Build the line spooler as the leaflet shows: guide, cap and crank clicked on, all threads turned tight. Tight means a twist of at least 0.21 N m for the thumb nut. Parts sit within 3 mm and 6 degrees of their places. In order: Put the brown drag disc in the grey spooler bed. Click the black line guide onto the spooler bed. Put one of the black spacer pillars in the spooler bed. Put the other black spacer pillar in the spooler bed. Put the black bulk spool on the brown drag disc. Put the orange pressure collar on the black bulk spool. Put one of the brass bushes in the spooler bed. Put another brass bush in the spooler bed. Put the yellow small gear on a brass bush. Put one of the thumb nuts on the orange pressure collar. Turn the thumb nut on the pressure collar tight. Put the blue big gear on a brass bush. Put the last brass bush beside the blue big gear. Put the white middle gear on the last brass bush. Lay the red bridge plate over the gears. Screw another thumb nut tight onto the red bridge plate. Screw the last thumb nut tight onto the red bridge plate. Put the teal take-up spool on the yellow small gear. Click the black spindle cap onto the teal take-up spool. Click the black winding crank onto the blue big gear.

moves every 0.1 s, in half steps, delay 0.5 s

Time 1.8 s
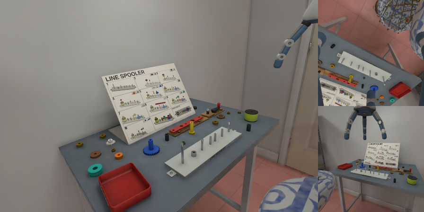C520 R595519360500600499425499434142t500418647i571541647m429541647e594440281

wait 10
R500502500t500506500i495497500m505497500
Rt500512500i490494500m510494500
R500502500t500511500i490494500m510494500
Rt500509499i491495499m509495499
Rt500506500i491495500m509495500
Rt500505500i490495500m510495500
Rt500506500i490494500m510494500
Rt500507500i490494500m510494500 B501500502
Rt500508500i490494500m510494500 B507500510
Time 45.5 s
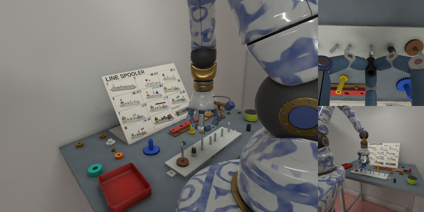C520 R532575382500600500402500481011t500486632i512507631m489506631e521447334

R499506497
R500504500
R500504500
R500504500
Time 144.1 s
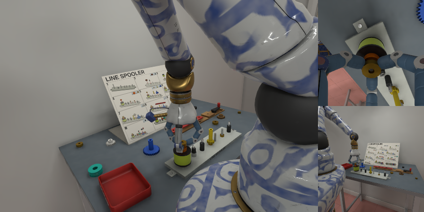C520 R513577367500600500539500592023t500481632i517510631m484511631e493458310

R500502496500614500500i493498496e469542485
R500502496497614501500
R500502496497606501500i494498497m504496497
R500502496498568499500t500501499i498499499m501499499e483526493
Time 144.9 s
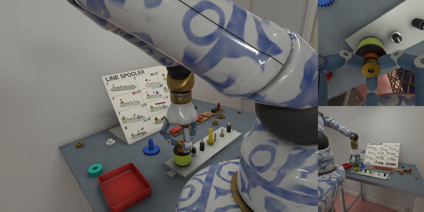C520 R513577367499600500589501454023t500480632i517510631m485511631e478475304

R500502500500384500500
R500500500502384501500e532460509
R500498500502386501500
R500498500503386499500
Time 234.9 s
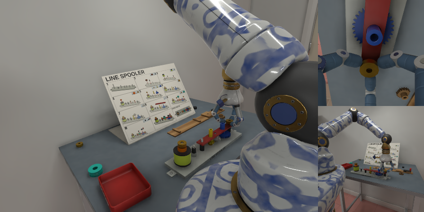C520 R565584412499600500462500593027t500477632i517510632m481510632e516473368

R500500500498610499500i492496495m506495496
R498500499500612500500t500507496i491496495m507495496e467530506
R498500499500612500500
R498500499499606502500t500505497i494496496m505496497
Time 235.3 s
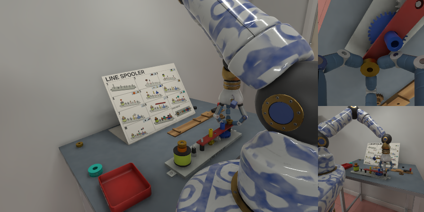C520 R565584412499600500433500574023t500479632i516509631m484510631e520469367

R497500501499568502500t500501500i498498499m502498499
R497500501500518500500t500499500i501500500m500500499
R498500499500458500500t500498500i502500500m500500499e504494498
R498500499500412500500m500500499
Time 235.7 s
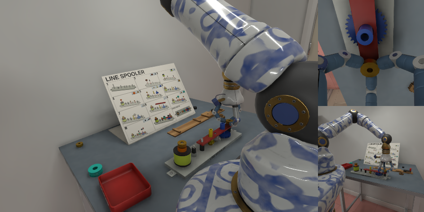C520 R565584412500600500504500600022t500479632i515509631m484510631e514475368

R500500500502388501500i501500500
R500498500503386499500e529470493
R500498500503386499500
R499498502501394498500i501501501m501500501
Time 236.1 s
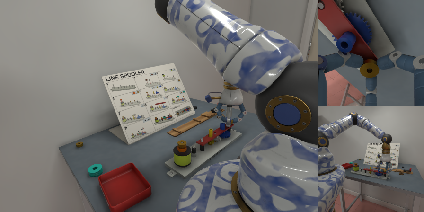C520 R565584412499600500539500592025t500478632i516510631m482511631e511478369

R502498501500432500500t500503500i499499500
R500500500500482500500t500506498i494496497m505497498
R500500500500542500500t500509496i491494494m508495495e482514504
R500500500498588499500t500506497i493496496m505496497
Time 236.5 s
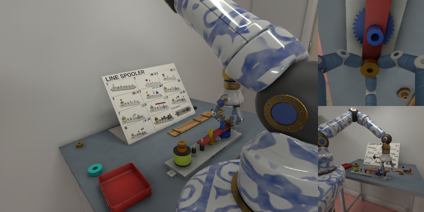C520 R565584412499600500462500593026t500477632i517510631m482511631e516473368

R499500502498610499500t500507497i492496496m506495497
R497500501500612500500m506495496e467530506
R498500499500612500500t500508496i491495495m507494495
R498500499499604502500t500506496i494496496m506496496
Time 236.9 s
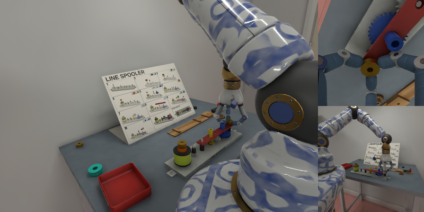C520 R565584412499600500433500574024t500479632i516510632m484510631e520469367

R498500499499568502500t500502499i498498499m502498499
R498500499500520500500t500499500i501500500m500499500
R498500499500460500500t500498500i502500500m499500500e504496498
R498500499500412500500t500498500
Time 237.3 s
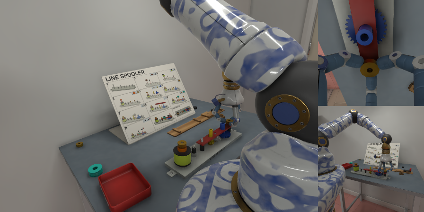C520 R565584412500600500504500600022t500479632i515509631m484510631e513475368

R500500500500388500500
R502498501503386499500e531470494
R499498502503384499500
R500498500500392500500
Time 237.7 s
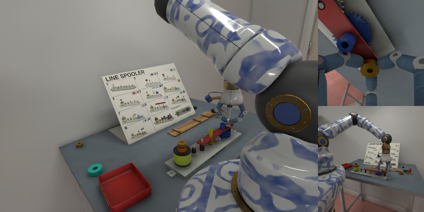C520 R565584412500600500539500592025t500478633i516510632m482511632e510478369

R502500501500432500500
R500500500t500501500
hold
hold
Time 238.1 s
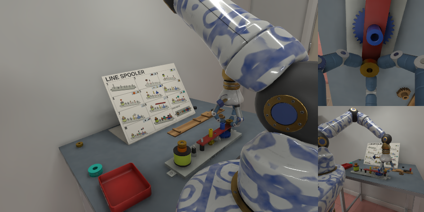C520 R565584412500600500462500592027t500477633i517510632m482511632e515473368

Rt500501500i501500501m501499501
R500500500500508500500t500503499i498499500m501499500
R500500500500546500500t500505498i495497498m504497498e481516505
R500500500500588500500i495497497
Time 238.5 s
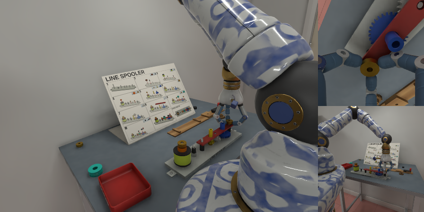C520 R565584412500600500428500570027t500477633i517510632m482511632e520469367

R498500499498610499500i495497497
R500500500499612502500t500505497m504497497e467532506
R500500500499612502500t500506497i494496496m506496496
R498500499500606500500t500504497i495497497m505497497
R497500501500568500500t500501499i499499499m501499499
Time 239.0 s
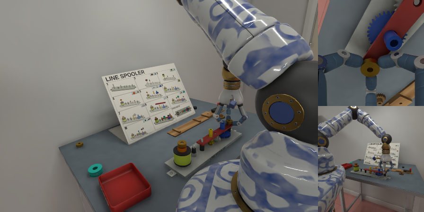C520 R565584412499600500439500579025t500478633i517510632m483510632e519471368

R497500501500520500500t500499500i501500500m499500500
R500498500500460500500t500498500i502500500m499500500e505492498
R500498500500412500500
R500500500500388500500t500499500i501500500
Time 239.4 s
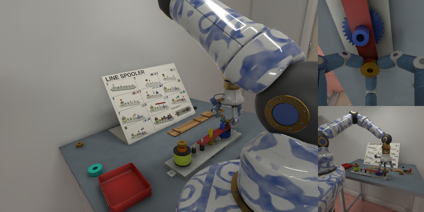C520 R565584412499600500514500599023t500479632i516510632m483510631e512477369

R500500500503384499500e531472494
R500498500503386499500
R500498500500394500500t500504500i499499501m501499501
R502498501500432500500t500502500i499499500m501499500
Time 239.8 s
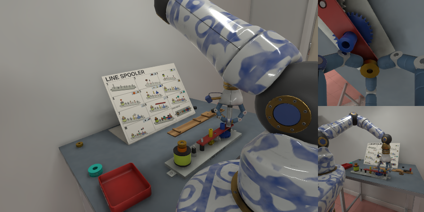C520 R565584412499600500532500595026t500478632i517510632m482510632e511478369

R500500500500484500500t500505498i495497497m505497497
R500500500500544500500t500508495i490494493m509495494e480514503
R500500500498588499500t500507496i491495494
R499500502498610499500t500505497i493496496m505497497
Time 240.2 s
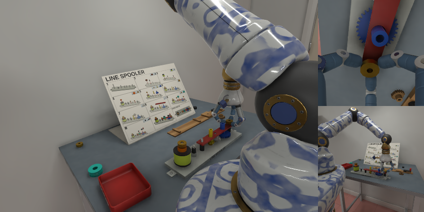C520 R565584412499600500452500588027t500477632i518510632m482511632e517472368

R500500500500612500500t500506497i493496496m506496497e468530507
R498500499500612500500i492495495m507496496
R498500499500606500500t500505497i494496496m506497497
R497500501499570502500t500501499i498499499m502499499
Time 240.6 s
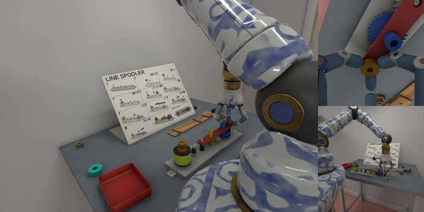C520 R565584412499600500438500579023t500479632i516509631m484509631e519471368

R497500501499520502500t500499500i501500500m500500499
R498498499500458500500t500498500i502500500m499500500e505494498
R498498499501410498500
R500500500503388499500i501500500
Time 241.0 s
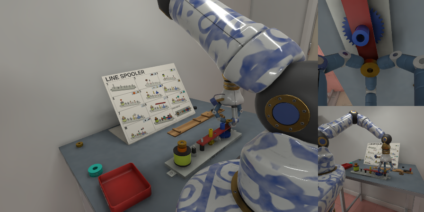C520 R565584412500600500514500599022t500480632i516509631m484509631e512477369

R499500502502386501500e531472494
R500498500500384500500m502500499
R500498500501394498500t500501501i499500501m499501501
R502498501500434500500t500504499i497499499m503499499
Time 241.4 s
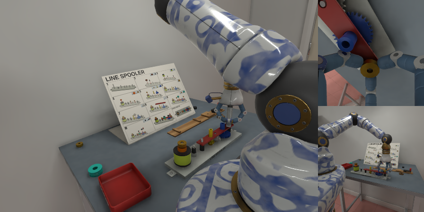C520 R565584412499600500532501595025t500478632i517510631m482510631e511478369

R502500501500484500500t500507497i493496496m507496496
R500500500500542500500t500508496i491495494m509495495e482514504
R500500500500588500500t500506497i493495496m506496497
R499500502498608499500t500506497i492495495m506496496
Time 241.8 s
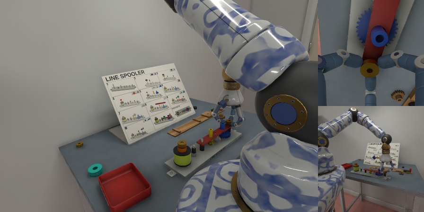C520 R565584411499600500452500588027t500477632i518510631m482510631e517472368

R500500500498612499500t500507496m507495496e467530506
R498500499500612500500
R497500501500606500500t500505498i494497497m505496497e472528505
R497500501499568502500t500501499i498499499m502499499
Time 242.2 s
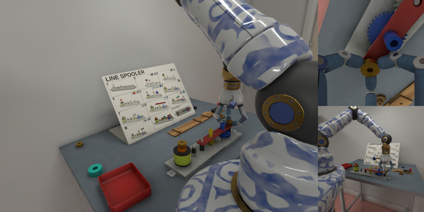C520 R565584411499600500439500579022t500480632i516509631m484510631e518471368

R497500501500520500500t500499500i501500500m500500499
R500500500502460501500t500498500i502500500m500501500
R498500499502412501500e521478496
R500498500500388500500
